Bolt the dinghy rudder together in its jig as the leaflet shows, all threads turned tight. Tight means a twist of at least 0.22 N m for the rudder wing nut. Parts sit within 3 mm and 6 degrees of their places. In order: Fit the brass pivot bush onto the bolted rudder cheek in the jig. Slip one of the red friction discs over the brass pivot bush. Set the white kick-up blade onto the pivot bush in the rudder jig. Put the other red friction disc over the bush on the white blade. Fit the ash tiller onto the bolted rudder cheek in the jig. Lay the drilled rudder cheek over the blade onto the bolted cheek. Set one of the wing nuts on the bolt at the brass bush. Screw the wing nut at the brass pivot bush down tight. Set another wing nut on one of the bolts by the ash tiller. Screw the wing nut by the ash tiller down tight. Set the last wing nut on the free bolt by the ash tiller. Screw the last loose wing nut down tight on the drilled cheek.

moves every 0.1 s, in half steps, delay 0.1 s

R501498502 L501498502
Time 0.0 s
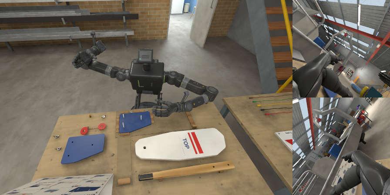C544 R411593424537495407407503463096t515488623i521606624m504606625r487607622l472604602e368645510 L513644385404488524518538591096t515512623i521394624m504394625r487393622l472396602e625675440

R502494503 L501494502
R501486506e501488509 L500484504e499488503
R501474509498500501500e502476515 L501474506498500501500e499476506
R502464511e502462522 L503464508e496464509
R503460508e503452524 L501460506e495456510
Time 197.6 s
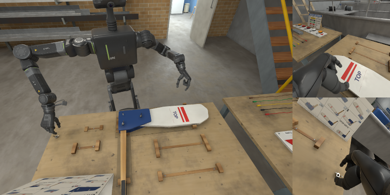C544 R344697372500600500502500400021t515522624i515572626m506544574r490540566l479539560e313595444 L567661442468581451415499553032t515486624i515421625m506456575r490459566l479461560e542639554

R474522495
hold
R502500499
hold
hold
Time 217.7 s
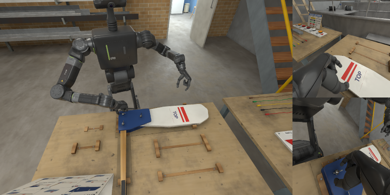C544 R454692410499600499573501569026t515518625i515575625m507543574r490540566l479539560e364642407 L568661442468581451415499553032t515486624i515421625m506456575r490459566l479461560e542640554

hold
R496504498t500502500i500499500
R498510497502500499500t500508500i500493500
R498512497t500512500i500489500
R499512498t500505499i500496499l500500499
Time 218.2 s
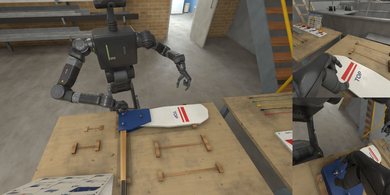C544 R454694410499600500573500569019t515522625i515571625m507543574r490540566l479539560e364643408 L567661442468581451415499553032t515486624i515421625m506456575r490459566l479461560e542640554

R499512498t500501500i500499500l501500500
R499512498501500497500t500500499i500499500
Rt500505499i500495499m500500499r500500499l500500499
Rt500501500i500499500m499500500r500500501l499500500
Ri499500500l500501500
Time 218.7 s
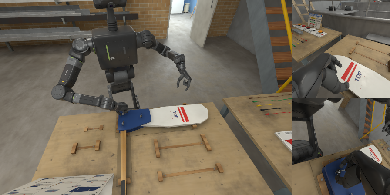C544 R454696410501600500573499569010t515529624i516565625m507543573r490540565l479539559e364644408 L567661442468581451415499553032t515486624i515421625m506456575r490459566l479461560e542640554

Rt500503500i500497500m500500499r500500499l500500499
Rt500499500i499500500m500501501r499500500l501500500
Rt500504499i500497499m500501500r500500499e499486491
Rt500499500i500501500m500500501r500500501e499466475
Rt500504500i500497500m500500499r500500499e498448463
Rt500504499i500496499m500500497r500500497l500500498e500444462
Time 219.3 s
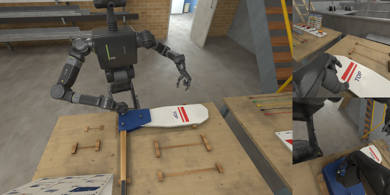C544 R454696410501600500573499569009t515530624i515564625m506543574r490540566l479539559e364638404 L567661442468581451415499553032t515486624i515421625m506456575r490459566l479461560e542639554

Rm500500497e503444463
Rt500498501i500501501m500500502r500500501l500500501e507444465
Rm500500502e510444468
Rm500500502e514444470
Rm500500501e517444471
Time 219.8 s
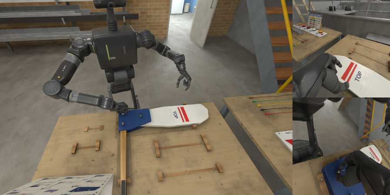C544 R454696410501600500573499569008t515531624i515564626m506543573r490540565l479539559e366623395 L567661442468581451415499553032t515486624i515421625m506456575r490459566l479461560e542639554

Re521444473
Re525444475
Re528448478
Re530448479
R497498499500510500500e518456487
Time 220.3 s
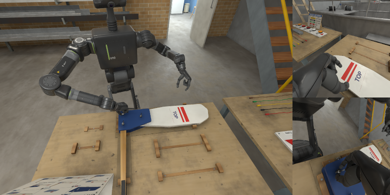C544 R454696410501600500573499569008t515530625i515564626m506543574r490540566l479539560e372609389 L567661442468581451415499553032t515486624i515421625m506456575r490459566l479461560e542640554

R496498498500536500500e503460493
R496500498500554500500
R497500499500550500500
R500498500500538500500e515464493
R500498500502532499500
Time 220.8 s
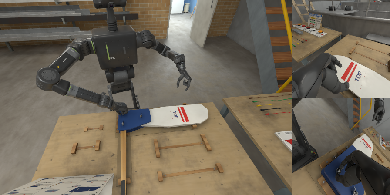C544 R454696410500600500591500541008t515530625i515564626m506543574r490540566l479539560e375598387 L567661442468581451415499553032t515486624i515421625m506456575r490459566l479461560e542639554

R501498502502532499500
R499500503502542499500i499500499e424586533
R497500499500556500500
R495500496498566501500t502502499
R498498497498572501500t503502499
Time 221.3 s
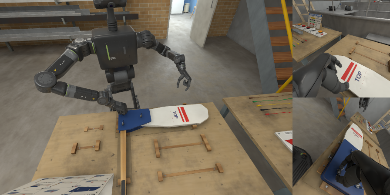C544 R454696410501600501600499505009t513529625i515564625m506543574r490540566l479539560e360616395 L567661442468581451415499553032t515486624i515421625m506456575r490459566l479461560e542640554

R500500496500574500500
R500498496500574500500i500500501
R500498496500574500500t501504499i500498499e508566532
R500500496498574501500t501505499i501496499m500500497r500500498l500500498
R500500496498572501500i500496499r500500497
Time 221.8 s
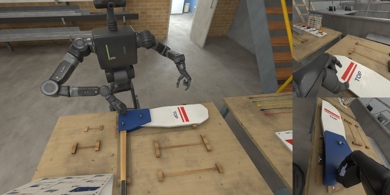C544 R454696410501600501583500444009t514529624i516564625m506543574r490540566l479539560e358635405 L567661443468581451415499553032t515486624i515421625m506456575r490459566l479461560e542639554

R498500497500572500500m500500497l501500497e543558523
R497500495500574500500m500500497r500500497
R497500495499574503500t504506499m500500497r500501498l500501498
R495500496499574503500i499496499m500500497r500501498l500501498e564554526
R494500494499574503500i499496499r500501498
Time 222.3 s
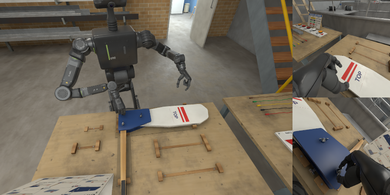C544 R455696410501600501533500405009t509529624i517563625m507544569r490540562l479540556e371650412 L568661443468581451415499553032t515486624i515421625m506456575r490459566l479461560e542639554

R492500495501558502500i499496499
R491500496499534503500t508505500i499498499
R491500496499516503500t509504500m500500501r500500501
R491500496499510503500i497499499m500500502l500500501
R491500496502510503500r500500502
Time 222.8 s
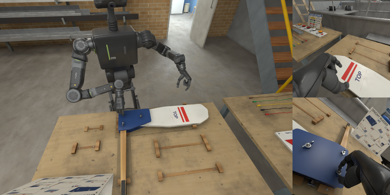C544 R455696410502600500499500400009t506529624i518562625m507544568r490541561l479540555e378656416 L568661442468581451415499553032t515486624i515421625m506456575r490459566l479461560e542639554

R499500498500500500500t510506500i498497499r499500501
Rr499500500
Rm500500499r500500499l500500499
hold
hold
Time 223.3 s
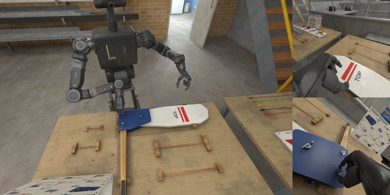C544 R455696410503600500499500400009t506529624i517563625m507544569r490541561l478540555e378656416 L567661442468581451415499553032t515486624i515421625m506456575r490459566l479461560e542639554

R496498498501486502500
R496498498501472502500t510502500i499500500l501500501
R496494498500464500500t509492501i498510501m500500503r500500502l500500502
R498484497500462500500t507483500i498519500m500500505r500501503
R499462494502464499500t505482500i498521500m500500505r500501503l500500502e474462469
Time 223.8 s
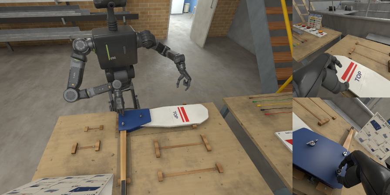C544 R455695410502600500518500402015t511525624i516567626m507543570r490541562l478540556e372651413 L567661442468581451415499553032t515486624i515421625m506456575r490459566l479461560e542639554

R497444488502470499500t503485499i499515499r500500502l500500502e474456466
R493448474503490489500t501494500i500506500r500500502
R486460459504510476500i500501500r500499501l500500501
R479468447505520471500i500499500r500499501
R479468443505524471500l501499501
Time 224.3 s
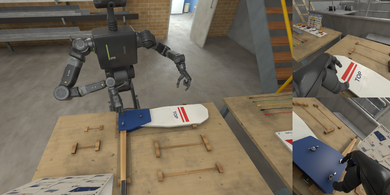C544 R454684404513599502528498404041t515509624i515585625m507543574r490541565l478540558e361643410 L568661442468581451415499553032t515486624i515421625m506456575r490459566l479461560e542639554

R479468440505524471500
R479468440505524471500
R479468440505524471500
R479470443504522472500e459474509
R481472446503520475500
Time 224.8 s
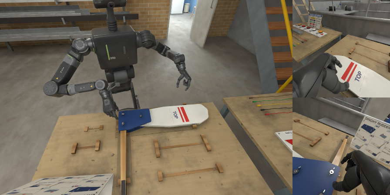C544 R449675389538592501507499400040t515509624i515584625m507543574r490540566l479539559e349637413 L567661442468581451415499553032t515486624i515421625m506456575r490459566l479461560e542639554

R484476456503518479500
R491486475503510486500
R495496489501504494500
hold
hold
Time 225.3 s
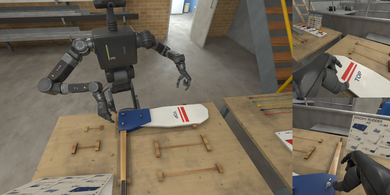C544 R447671382550587499497500400040t515509624i515584625m507543574r490540566l479539559e345635414 L567661442468581451415499553032t515486624i515421625m506456575r490459566l479461560e542640554

hold
hold
R502500499
hold
hold
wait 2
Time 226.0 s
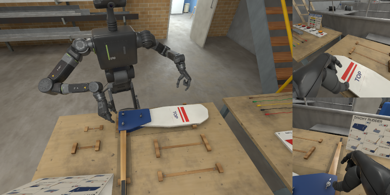C544 R447671382549587499497500400040t515509624i515584625m507543574r490540566l479539559e345635414 L567661442468581451415499553032t515486624i515421625m506456575r490459566l479461560e542640554

hold
hold
hold
hold
hold
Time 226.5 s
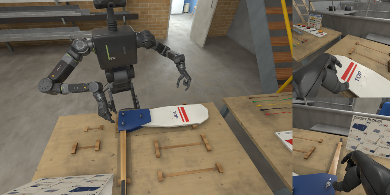C544 R447671382549587499497500400040t515509624i515584625m507543574r490540566l479539559e345635414 L567661442468581451415499553032t515486624i515421625m506456575r490459566l479461560e542640554

done
